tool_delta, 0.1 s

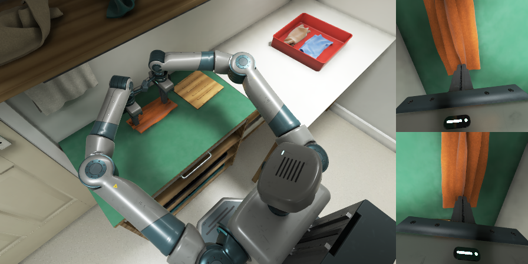R -169 874 725, -3 100 3, -67 -5 74, 3. L -295 875 591, -3 100 3, 67 4 -74, 2. Base. Camera 903, 0 85 52, 100 0 0

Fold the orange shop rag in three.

R500504480489500500503 L500495482511501500501 B500500500
